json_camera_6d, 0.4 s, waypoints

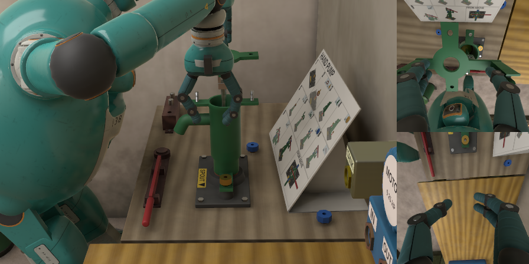R 25 -32 1120, 5 90 44, 100 -2 -7, 40, tips 0 -29 146, 12 28 146, -12 28 146. L 57 -199 1329, 5 90 43, -4 43 -90, 105, tips 0 54 150, 12 -69 147, -12 -68 147. Base. Camera 757, -4 -90 -44
{"right": {"position": [0.025, -0.032, 1.120], "rotation": [0.053, -0.441, 0.896, 0.997, -0.024, -0.071], "gripper": 0.040, "thumb": [0.000, -0.029, 0.146], "index": [0.012, 0.028, 0.146], "middle": [-0.012, 0.028, 0.146]}, "left": {"position": [0.057, -0.199, 1.329], "rotation": [0.998, -0.027, -0.062, -0.044, 0.433, -0.900], "gripper": 0.105, "thumb": [0.000, 0.054, 0.150], "index": [0.012, -0.069, 0.147], "middle": [-0.012, -0.068, 0.147]}, "base": [0.000, 0.000, 0.000]}

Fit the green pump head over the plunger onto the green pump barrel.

{"right": {"position": [0.025, -0.032, 1.120], "rotation": [0.053, -0.442, 0.896, 0.997, -0.025, -0.071], "gripper": 0.041, "thumb": [0.000, -0.029, 0.146], "index": [0.012, 0.029, 0.146], "middle": [-0.012, 0.029, 0.146]}, "left": {"position": [0.056, -0.196, 1.319], "rotation": [0.998, -0.024, -0.063, -0.046, 0.431, -0.901], "gripper": 0.126, "thumb": [0.000, 0.101, 0.128], "index": [0.012, -0.109, 0.121], "middle": [-0.012, -0.107, 0.123]}, "base": [0.000, 0.000, 0.000]}
